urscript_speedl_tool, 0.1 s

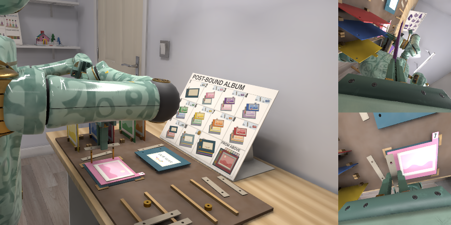R -189 327 825, 0 100 0, 54 -1 -84, 17. L -307 181 1064, 34 25 -91, 32 -94 -14, 1. Camera 401, 1 25 97, 100 -5 0

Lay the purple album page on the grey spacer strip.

speedl(in_tool([0.001, -0.002, 0.025, 0.00, 0.00, 0.00]), a=5) # right
rq_move(255) # right
speedl(in_tool([0.000, 0.000, 0.000, 0.00, 0.00, 0.00]), a=5) # left
rq_move(255) # left
